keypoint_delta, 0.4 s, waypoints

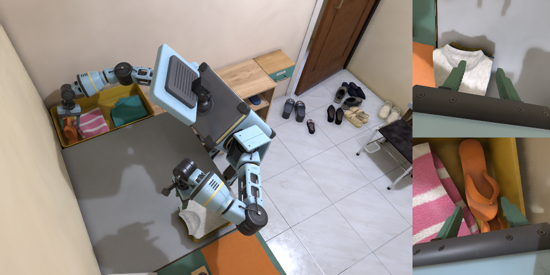R -703 1412 1115, -13 93 -33, -86 -27 -42, 72. L -58 1239 593, -8 99 -12, -43 7 90, 56. Base. Camera 1754, 3 80 60, 100 -4 0

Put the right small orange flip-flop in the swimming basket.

R545359488500503560496523556 L500500500 B500500500
